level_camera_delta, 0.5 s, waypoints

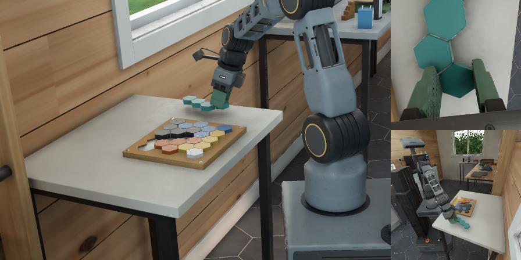R 24 610 1725, -31 94 12, 35 0 94, 38. Camera 654, -3 37 93, 100 7 0

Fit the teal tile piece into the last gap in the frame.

R449478439499566501490
